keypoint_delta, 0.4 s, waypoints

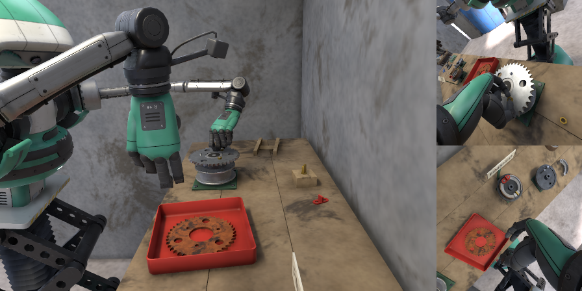R -92 190 485, -6 76 64, 6 65 -76, 39, tips 16 19 124, 24 74 125, 6 73 125, -10 40 66, -22 39 60. L -12 338 945, 1 100 1, 65 -1 76, 3, tips 17 -34 106, 19 -58 108, 7 -45 62, -10 -42 56, -22 -42 51. Base. Camera 1249, -2 32 95, 100 7 0

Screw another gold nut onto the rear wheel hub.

R500500501501503496501497503t500500500i500500500m500500500r500500499l501500500 L501502502480499512514499487t500505500i499492500m500501504r500502502l500501502 B500500500
